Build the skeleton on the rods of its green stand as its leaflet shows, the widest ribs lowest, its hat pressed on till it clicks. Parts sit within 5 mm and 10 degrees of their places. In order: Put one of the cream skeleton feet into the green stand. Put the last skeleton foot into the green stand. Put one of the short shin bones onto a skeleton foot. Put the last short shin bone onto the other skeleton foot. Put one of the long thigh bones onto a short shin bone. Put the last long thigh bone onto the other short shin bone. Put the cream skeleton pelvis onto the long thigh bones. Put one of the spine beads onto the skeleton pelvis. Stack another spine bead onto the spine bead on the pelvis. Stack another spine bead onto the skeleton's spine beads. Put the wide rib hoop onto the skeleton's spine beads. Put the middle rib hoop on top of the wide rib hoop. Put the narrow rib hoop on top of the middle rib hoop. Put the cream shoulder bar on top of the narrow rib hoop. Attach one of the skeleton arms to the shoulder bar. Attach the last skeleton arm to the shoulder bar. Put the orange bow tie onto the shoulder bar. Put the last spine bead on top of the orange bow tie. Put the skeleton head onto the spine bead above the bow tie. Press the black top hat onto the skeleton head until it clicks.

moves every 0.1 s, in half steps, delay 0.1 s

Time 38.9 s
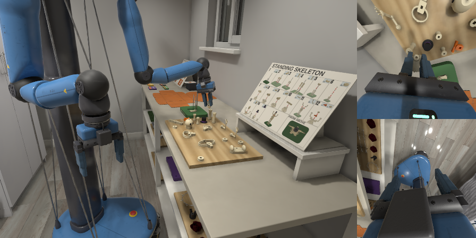C521 R445588376500600500426500432094e377541415 L541589538522597499409521535021e455542508

L476484563479440486500
L474486561479440486500
L474488559479440486500
L473490557476440484500
L473490557476440484500
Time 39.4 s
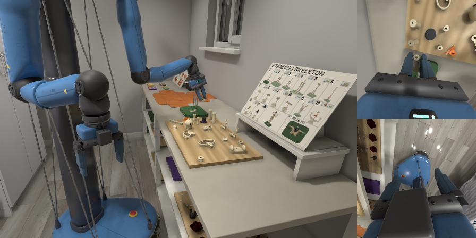C521 R445588376500600500426500432094e377541415 L534585555537593496410535473021e450543509

L471492557476440484500
L471494557476442484500
L471496555476444484500
L471498553476446484500
L473498549476448484500
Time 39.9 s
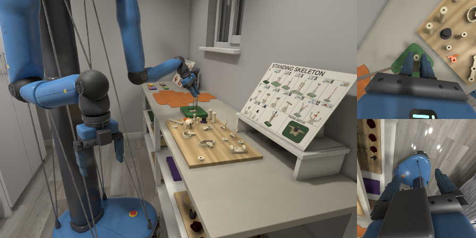C521 R445588376500600500426500432094e377541415 L526583571552585500446533423021e446543509

L474498545478454484500
L485500528487472491500
hold
hold
R500500500
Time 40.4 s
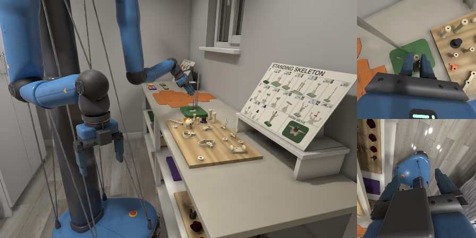C521 R445588376500600500426500432094e377541415 L521583580560580505477523405021e445543509

L498498502500496498500
L490498519491482493500
L479498534483466488500
L478500540481460486500
L480500540483462486500
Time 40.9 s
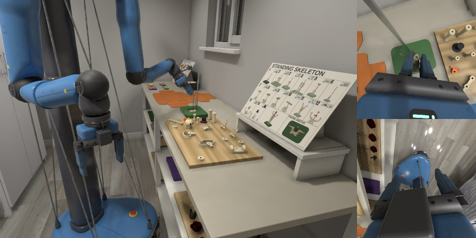C521 R445588376500600500426500432094e377541415 L519582584563577509492518402021e444543509

L485500536485466485500
L493500533485470487500
L502502526489478491500
L508502519493486495500
L509502509
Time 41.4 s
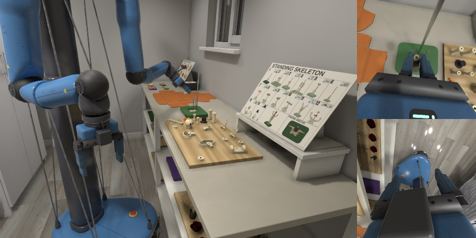C521 R445588376500600500426500432094e376541415 L516583594568571517522502403021e444543510

L506500503
hold
hold
L500500500
hold
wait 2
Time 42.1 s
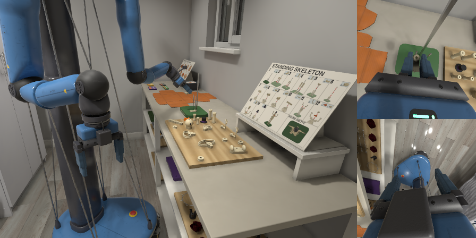C521 R445588376500600500426500432094e377541415 L518583595568571518525501403021e445543511

L508500501
L516500502
L522500504
L525500506
L521504506
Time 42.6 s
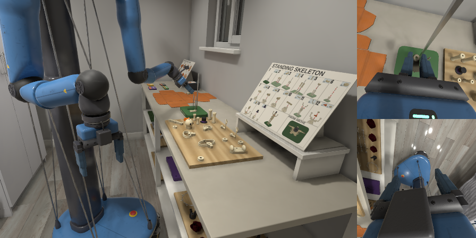C521 R445588376500600500426500432094e377541415 L521583596568571518525501403021e446543513

L512510503
L504510502
L500510500
L500508500
L500506500
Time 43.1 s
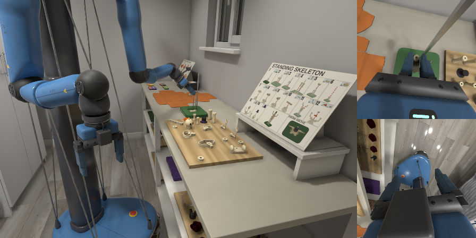C521 R445588376500600500426500432094e377541415 L524586596568571518525501403021e447542515

hold
hold
hold
L500508500
L500520500
L500536500
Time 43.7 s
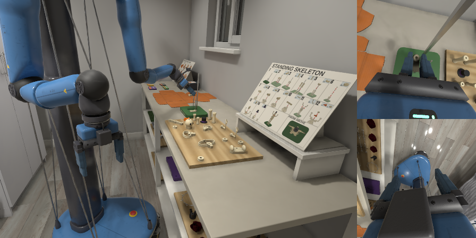C521 R445588376500600500426500432094e377541415 L524587596568571518525501403021e447542515

L500550500
L500558500
L500560500
L498556500
L498550500
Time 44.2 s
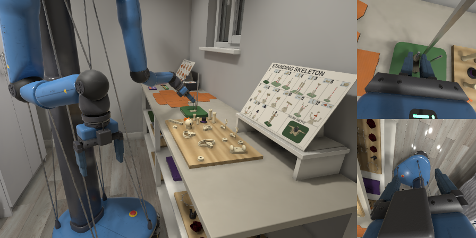C521 R445588376500600500426500432094e377541415 L524601596568571518525501403021e448542516

L500540500
L500530500
L500518498
L500510498498500502510
L500504500498500502509
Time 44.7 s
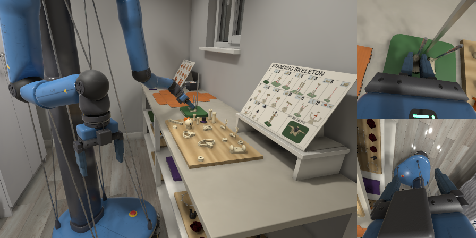C521 R445588376500600500426500432094e377541415 L524611596568571518525501403021e450542519

L500500500500500500500
hold
hold
hold
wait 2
L494494499
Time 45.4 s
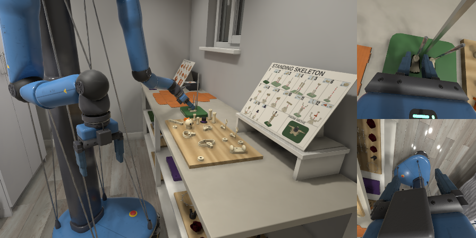C521 R445588376500600500426500432094e377541415 L524611596568571518525500403030e450541519

L488488497
L477478494
L471468489
L471464475500510500500
L478470458498520502504
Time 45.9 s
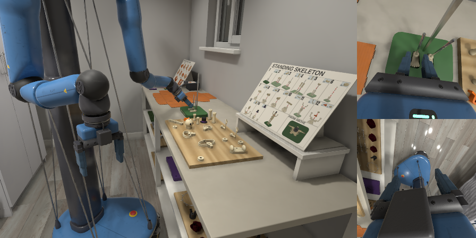C521 R445588376499600500426500432094e377541415 L519607595568571518525501403030e447542515

L491480447498528502500
L500488442498534502500
L502492440498538502500
L500490440498538500500
L498488438498536498500
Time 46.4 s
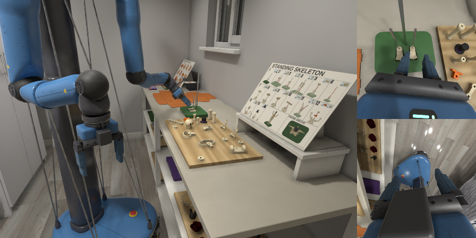C521 R445588376499600500426500432094e377541415 L516601581569573498498500400034e444543510

L496484440498536498500
L494484440498538496500
L492484440498536496500
L490484443498534496500
L489484447499534494500
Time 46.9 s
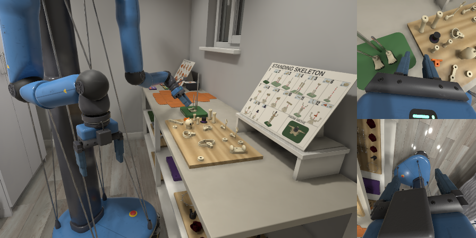C521 R445588376500600500426500432094e377541415 L515597564565571474464499407034e443543507

L494490454499528494500
L500500462498522496500
L507506471498514498500
L510510481500506500500
L507510489500502500500
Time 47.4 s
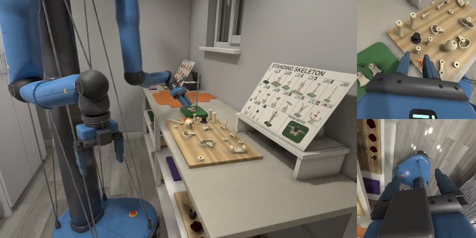C521 R445588376500600500426500432094e377541415 L514596552560568459443500418034e443543506

L504506496
L502502498
hold
hold
hold
L504504498
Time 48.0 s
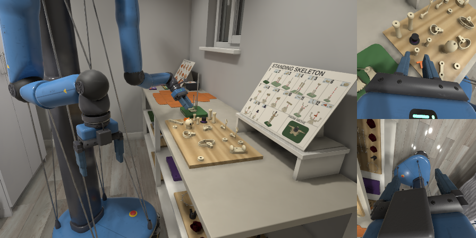C521 R445588376500600500426500432094e377541415 L515597550560568458442500418034e443543506

L509510493
L519520486
L524528480500502500500
L528530479
L526528481
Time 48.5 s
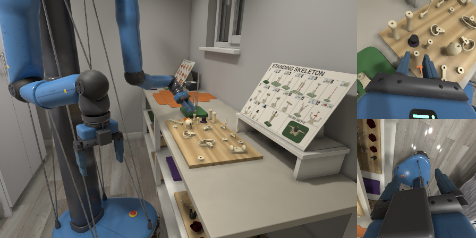C521 R445588376500600500426500432094e377541415 L520603547559568457442500419034e443543506

L521522486
L513514491
L508508495
L504504498
hold
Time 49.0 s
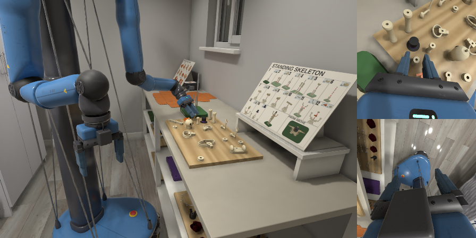C521 R445588376500600500426500432094e377541415 L524607544559568457442500419034e444543507

hold
L500500500500500500465
hold
hold
hold
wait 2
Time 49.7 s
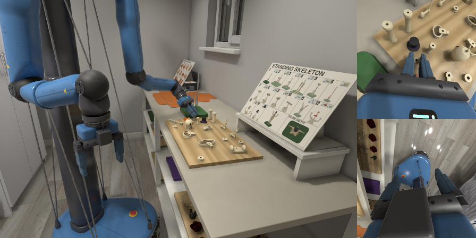C521 R445588376500600500426500432094e377541415 L524608544559568457442500419017e445543507

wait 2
L500492500
L498480500
L498466500
L500456502500496502500
L506466518501480512500
